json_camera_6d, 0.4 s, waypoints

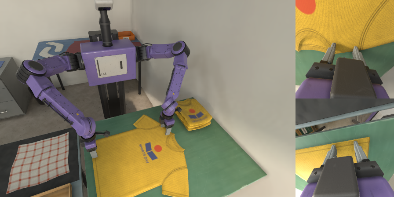R -296 286 839, -4 76 65, -36 -61 70, 56. L 111 195 970, -4 77 64, -36 -61 71, 56. Base. Camera 789, 4 -76 -64
{"right": {"position": [-0.296, 0.286, 0.839], "rotation": [-0.931, 0.209, -0.300, -0.364, -0.612, 0.702], "gripper": 0.056}, "left": {"position": [0.111, 0.195, 0.970], "rotation": [-0.931, 0.207, -0.299, -0.362, -0.609, 0.705], "gripper": 0.056}, "base": [0.000, 0.000, 0.000]}

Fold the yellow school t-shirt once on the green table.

{"right": {"position": [-0.296, 0.289, 0.841], "rotation": [-0.931, 0.209, -0.300, -0.364, -0.612, 0.702], "gripper": 0.056}, "left": {"position": [0.111, 0.198, 0.972], "rotation": [-0.931, 0.207, -0.299, -0.362, -0.609, 0.705], "gripper": 0.056}, "base": [0.000, 0.000, 0.000]}
